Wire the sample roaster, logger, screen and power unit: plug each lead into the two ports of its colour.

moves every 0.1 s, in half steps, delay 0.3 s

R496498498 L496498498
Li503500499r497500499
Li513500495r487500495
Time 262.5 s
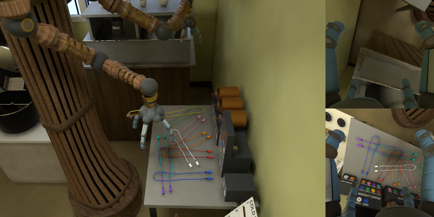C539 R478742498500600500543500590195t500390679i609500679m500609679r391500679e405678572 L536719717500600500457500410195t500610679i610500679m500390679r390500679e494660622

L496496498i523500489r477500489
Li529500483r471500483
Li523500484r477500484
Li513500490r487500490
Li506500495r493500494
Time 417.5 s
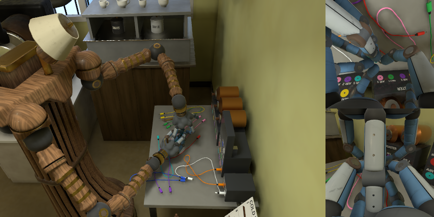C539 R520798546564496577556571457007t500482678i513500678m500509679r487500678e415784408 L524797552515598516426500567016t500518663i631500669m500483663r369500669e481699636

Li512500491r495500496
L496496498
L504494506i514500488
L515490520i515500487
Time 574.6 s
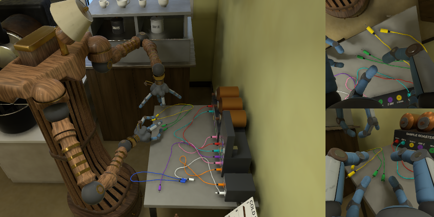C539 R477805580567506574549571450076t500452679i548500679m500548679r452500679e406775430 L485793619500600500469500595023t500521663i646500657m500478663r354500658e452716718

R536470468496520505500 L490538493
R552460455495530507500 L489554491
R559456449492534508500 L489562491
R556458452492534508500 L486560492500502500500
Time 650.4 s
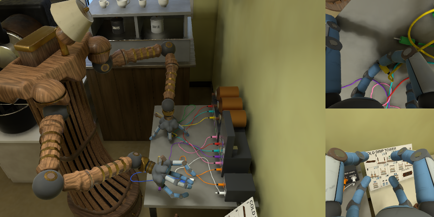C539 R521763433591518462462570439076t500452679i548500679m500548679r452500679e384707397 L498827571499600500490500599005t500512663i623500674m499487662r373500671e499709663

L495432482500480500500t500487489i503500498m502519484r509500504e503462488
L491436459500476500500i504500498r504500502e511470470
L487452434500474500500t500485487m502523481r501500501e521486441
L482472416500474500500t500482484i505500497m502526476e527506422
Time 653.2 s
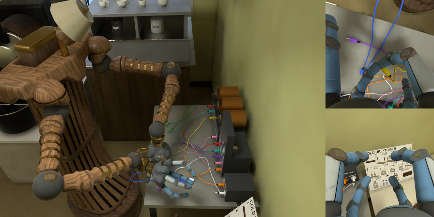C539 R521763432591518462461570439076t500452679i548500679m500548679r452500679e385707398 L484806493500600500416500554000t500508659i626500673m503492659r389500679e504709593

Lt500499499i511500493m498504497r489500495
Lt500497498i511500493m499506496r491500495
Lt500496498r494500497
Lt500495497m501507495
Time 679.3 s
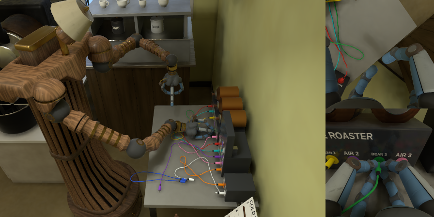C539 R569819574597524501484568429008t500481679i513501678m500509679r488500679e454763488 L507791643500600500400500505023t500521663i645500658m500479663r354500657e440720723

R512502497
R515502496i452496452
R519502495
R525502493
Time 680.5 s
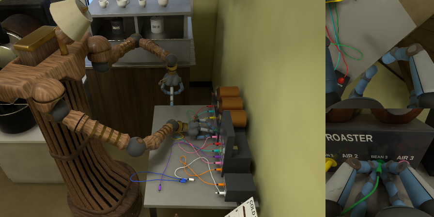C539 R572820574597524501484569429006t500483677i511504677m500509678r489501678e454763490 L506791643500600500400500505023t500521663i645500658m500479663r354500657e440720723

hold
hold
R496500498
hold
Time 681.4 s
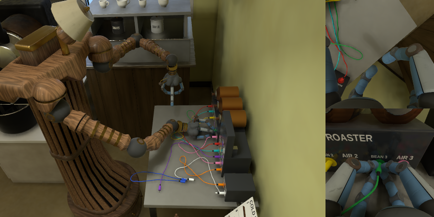C539 R571820574597524501484568429006t500482677i511504677m500508678r489501678e454763489 L507791643500600500400500505023t500521663i645500658m500479663r354500657e440720723

Rt500472504i531499505r464501505
Rt500478503i521499503m498523502r472503502
R498512499t500483502i517499503m496518501r478505501
R494512499i516499504m495516501r481506501
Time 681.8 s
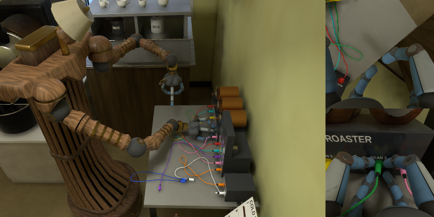C539 R571819574597524501483569429044t500466676i530501676m502529677r471497676e454762489 L507791643500600500400500505023t500521663i645500658m500479663r354500657e440720723

R483512499t500491502i508499503m495505501r493506501
R471512501t500505500i495499500m496489498r510505498
R455506502t500517497i482500495m497479494r521505495
R440494502t500520495i476500492m497477492r523505493 L495496496
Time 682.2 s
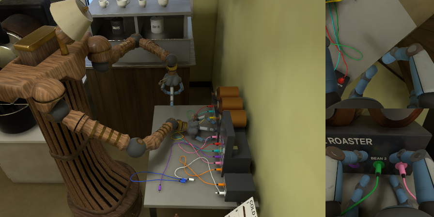C539 R570817574597526501483569429080t500448677i544501677m503547678r452495678e455762488 L506791643500600500400500505023t500521663i645500658m500479663r354500657e440720723

R429466502500498496500t500500502i507500502m498511503r490503503 L492500488
R423444497500494496500t500493503m499518505 L491504476500502500500
R415442481500490496500r480500505 L488512453500506500500
R412452462500486496500r488500501 L484520432500510500500
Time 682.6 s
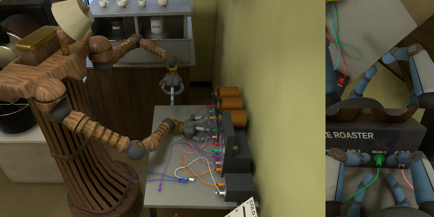C539 R563818574597526501482568429051t500459676i532500674m501530674r469500674e453763484 L507791643500600500400500505023t500521663i645500658m500479663r354500657e440720723

R413464445502482496500 L481526418502512501500e560518467
R415472435502480496500r500499500 L479528412500514500500e563520460
R414476432502478496500r504500500 L478532414500514500500e563526455
R411478433502478496500 L478540419500512500500e559532454
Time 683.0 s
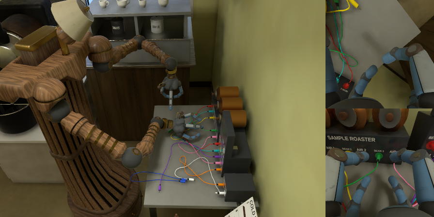C539 R545806570597524508489569428075t500452679i547500679m500547679r450500679e449761468 L505794634500600499400500509023t500521663i645500658m500479663r354500657e446723720

R412476431502478496500 L481550433500508500500
R414476432502478496500 L486554451498504499500
R413478434502478496500 L491544475498502499500
R413478434501478498500 L495530491
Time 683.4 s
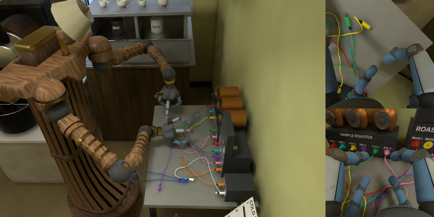C539 R527801557595521523502570428076t500452679i547500679m500548679r451500679e438755443 L501802615499600500402499519023t500521663i645500658m500479663r354500657e460728711

R415478435501482498500 L496514498
R421480440501486498500
R441486455501490498500
R464490472501494498500
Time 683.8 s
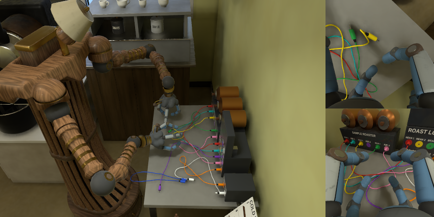C539 R508796543590519538515570430076t500452679i547500679m500548679r452500679e422744422 L499812609500600500402500521023t500521663i645500658m500479663r354500657e463735706

R483494488
R493498497
hold
hold
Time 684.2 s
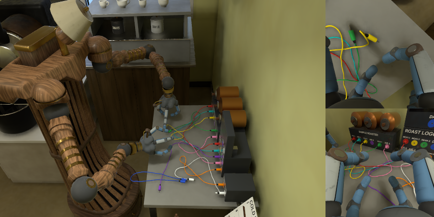C539 R496793533588518545521570432076t500452679i547500679m500548679r452500679e408737410 L499812608500600500402500521023t500521663i645500658m500479663r354500657e463736706

L492504492501496498500
L487512486501490498500
L478526475500476500500
L472538468500464500500
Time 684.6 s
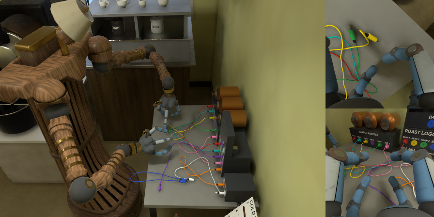C539 R495793533587518545521570432076t500452679i547500679m500548679r452500679e407737410 L499812609500600500402500521023t500521663i645500658m500479663r354500657e463736706

L475544472500466500500e506544476
L484544482501476498500
L491538492501488498500
L493528495
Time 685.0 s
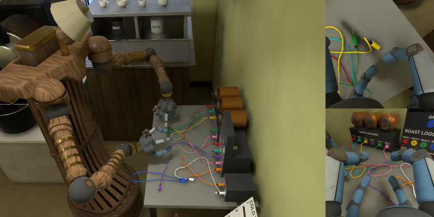C539 R495793533587518545521570432076t500452679i547500679m500548679r452500679e407737410 L495818604500600500400500504023t500521663i645500658m500479663r354500657e464743703

L496520498
L498514499
L497508501
L497504501
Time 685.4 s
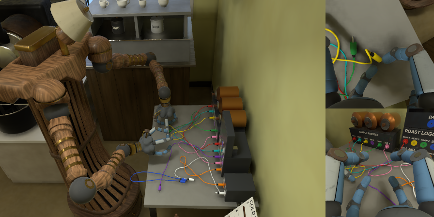C539 R495793533587518545521570432076t500452679i547500679m500548679r452500679e407737410 L493826601500600501400500493023t500521663i645500658m500479663r354500657e463749700

L498502499
hold
hold
hold
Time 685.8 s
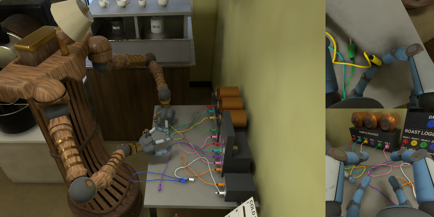C539 R495793533587518545521570432076t500452679i547500679m500548679r452500679e407737410 L493829601500600501400500493023t500521663i645500658m500479663r354500657e463750700

hold
hold
L498500499
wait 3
Lt500495500i501500499m500505500
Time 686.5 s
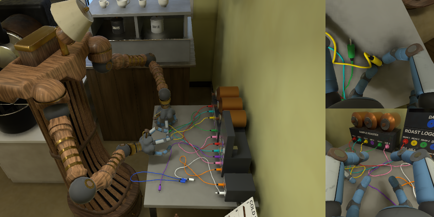C539 R495793533587518545521570432076t500452679i547500679m500548679r452500679e407737410 L493829601500600501400500493023t500521663i645500658m500479663r354500657e463750700

hold
Lt500495500m500505500
Lt500495500i501500499m500505500
Lt500495500m500505500
Lt500497500m500505500
Lt500492493i500501500m500514489r503500503
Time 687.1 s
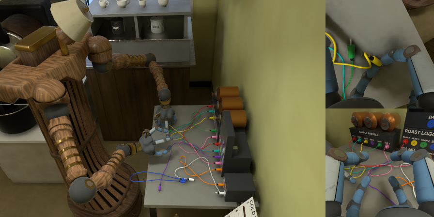C539 R495793533587518545521570432076t500452679i547500679m500548679r452500679e407737410 L493829601500600501400500493013t500516663i645500659m500483663r354500657e463750700

Lt500483484i497500503m500527474r507500506
Lt500476475i493500506m500534460r508500506
Lt500477478i490500508m500533464r508500506
Lt500477478i491500507m500534464r508500506
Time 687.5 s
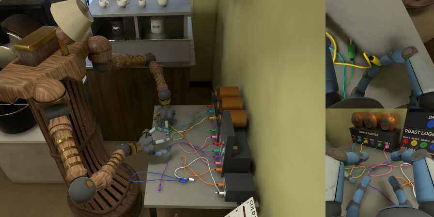C539 R495793533587518545521570432076t500452679i547500679m500548679r452500679e407737410 L493829601500600501400501493007t500513663i644500659m500486664r354500658e463750700

Li493500505r508500505
L497498501i494500504r508500505
L497494501r508500505
L497490501i494500504r508500505
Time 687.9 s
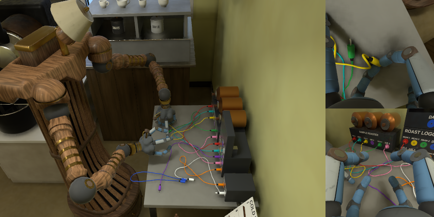C539 R495793533587518545521570432076t500452679i547500679m500548679r452500679e407737410 L493829601500600500400500493005t500512661i636500666m500487662r364500665e463750700

L498484499i493500504r508500505
L499474497r509500505
L501464498i495500503r509500504
L507452494502504501500i495500503
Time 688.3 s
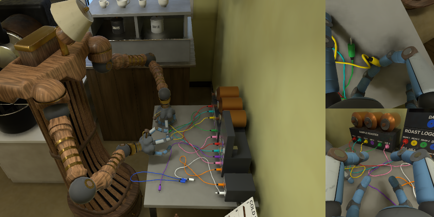C539 R495793533587518545521570432076t500452679i547500679m500548679r452500679e407737410 L493828601501600500400501493005t500512661i631500670m500487662r373500671e463750701

L514440488506512501500e543458481
L528434481513526499500e569438460
L542434468520542498500e591426435
R497502501500496500500 L550438460525554498500e596420419
